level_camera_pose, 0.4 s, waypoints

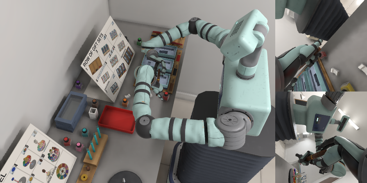R 106 972 857, -12 40 -91, 62 -68 -38, 31, tips 13 18 105, 20 62 105, 5 62 105. L 81 1049 796, -22 94 27, -97 -23 3, 0, tips 54 -81 67, 20 -39 47, 4 -38 45. Base. Camera 1142, 0 79 61, 100 0 0
R526743464488540409562432462031t500500500i500500500m500500500 L520762449478594527403477503000t500500500i500500500m500500500 B500500500

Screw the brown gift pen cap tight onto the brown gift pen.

R526743464488540409566435463027t500504500i500496500m500497500 Li500498499m500497499
